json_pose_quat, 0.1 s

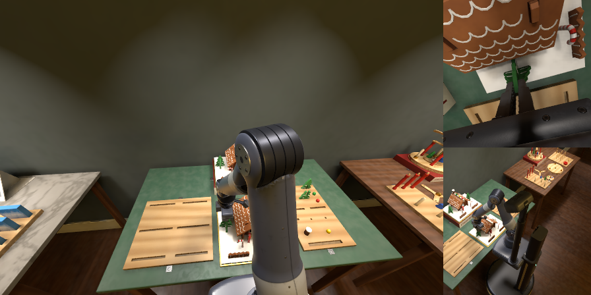R 395 84 106, 0 -1 -100, -100 2 -1, 8. Base. Camera 28 144 782, 81 -9 -59, -11 -99 0
{"arm": {"position": [0.395, 0.084, 0.106], "rotation": [0.003, 0.699, -0.715, 0.006], "gripper": 0.008}, "base": [0.000, 0.000, 0.000]}

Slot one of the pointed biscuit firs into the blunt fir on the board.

{"arm": {"position": [0.395, 0.082, 0.104], "rotation": [-0.002, 0.699, -0.715, 0.003], "gripper": 0.006}}
